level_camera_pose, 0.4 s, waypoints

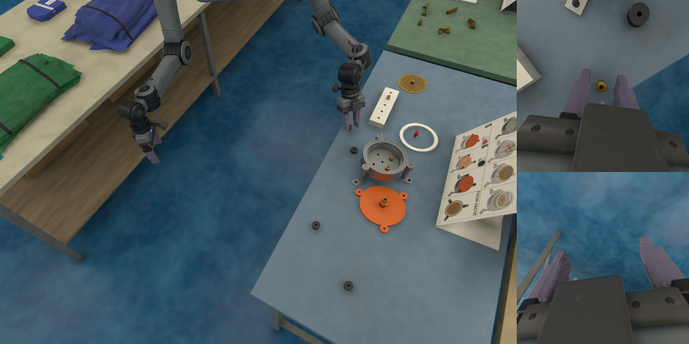R -453 1012 766, 11 99 -8, -11 9 99, 94. L 319 1003 856, 14 91 -39, -95 0 -33, 33. Base. Camera 1041, -4 84 54, 100 5 0
R387753441511599492489509599094 L580751464514591461405500467033 B500500500

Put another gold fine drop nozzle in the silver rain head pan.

L580751464514591461405500467000
